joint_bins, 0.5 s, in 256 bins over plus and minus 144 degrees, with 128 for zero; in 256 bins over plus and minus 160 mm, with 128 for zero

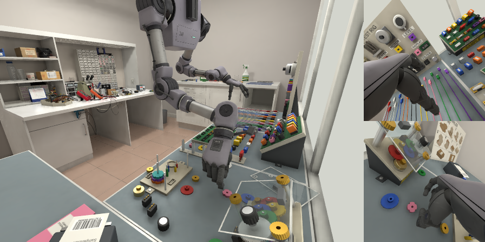R joints 7 3 70 -36 -74 100, 446 -398 45, 9 0 -100, 2 -100 0, 20, tips 15 23 109, 23 71 110, 5 44 74, -11 40 66, -27 38 60. L joints -46 20 133 -4 -36 23, 290 320 190, 24 0 -97, -97 0 -24, 96, tips 15 12 123, 26 -105 124, 5 -106 125, -16 -106 122, -40 -102 103. Torso joints 575. Base. Camera 576 -824 391, -52 80 -31, 84 54 -1

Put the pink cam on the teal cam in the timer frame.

130 127 125 127 128 130 56 128 128 128 128 128 128 128 128 128 128 128 128 128 128 128 128 128 128 128 128 128 255 128 128 128 128 128 128 128 128 128 128 128 128 128 128 128 128 128 128 128
